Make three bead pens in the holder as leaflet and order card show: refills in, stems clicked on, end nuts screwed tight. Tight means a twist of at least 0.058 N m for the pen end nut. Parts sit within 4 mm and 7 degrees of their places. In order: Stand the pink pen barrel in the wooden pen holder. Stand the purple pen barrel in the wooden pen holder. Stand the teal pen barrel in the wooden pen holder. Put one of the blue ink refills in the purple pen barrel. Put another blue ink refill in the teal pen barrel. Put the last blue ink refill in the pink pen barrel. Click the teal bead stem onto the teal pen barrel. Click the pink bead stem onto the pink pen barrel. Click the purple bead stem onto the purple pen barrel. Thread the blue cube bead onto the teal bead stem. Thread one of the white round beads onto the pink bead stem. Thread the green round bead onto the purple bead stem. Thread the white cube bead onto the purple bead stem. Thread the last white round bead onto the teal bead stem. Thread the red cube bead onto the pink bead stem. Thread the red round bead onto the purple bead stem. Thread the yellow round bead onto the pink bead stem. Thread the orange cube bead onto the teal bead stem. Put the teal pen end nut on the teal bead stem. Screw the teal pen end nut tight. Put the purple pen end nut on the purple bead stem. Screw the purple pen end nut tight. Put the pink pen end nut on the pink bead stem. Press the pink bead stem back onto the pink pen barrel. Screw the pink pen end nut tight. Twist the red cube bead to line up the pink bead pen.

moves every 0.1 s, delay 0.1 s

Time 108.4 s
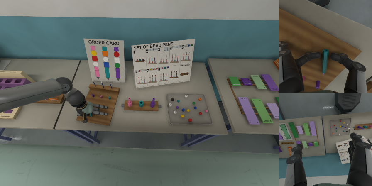C559 R628557312500600500400500504126t500425645i523574647m500574647r477574647e614480237 L420688320499600500403499477024t500522629i523400632m500480631r477397629e372579280 E502559

L500503499
L500499499i500497497
hold
hold
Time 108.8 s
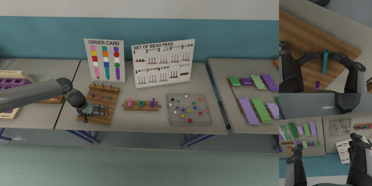C559 R628557313500600500400500504126t500425645i523574647m500574647r477574647e614480238 L420688320499600500403499477024t500522628i523400631m500480630r477397629e372579281 E502559

Li500501500
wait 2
Lt500498500i500496496m500502500
L499500499500500500500t500495500m500505500
hold
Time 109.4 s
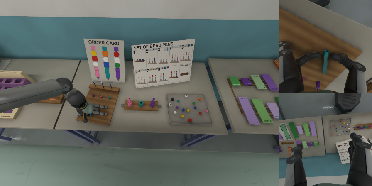C559 R628557312500600500400500504126t500425645i523574647m500574647r477574647e614480238 L421688320500600500403500477024t500522629i523402633m500480631r477397629e372579280 E502559

Lt500496500m500505500
Lt500497500m500505500
Lt500497500m500505500
Lt500497500m500505500
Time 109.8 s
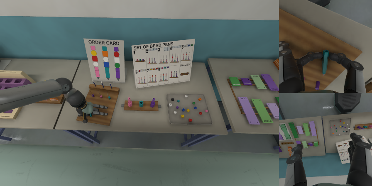C559 R628557312500600500400500504126t500425645i523574647m500574647r477574647e614480238 L420688320500600500403500477013t500517629i523401632m500486631r477397629e372579280 E502559

Lt500500499i500497497m500502498
L500501499t500499498i500499500m500505497r500503503
Li500503502r500506505
Lt500497499i500505504m500505498r500507505
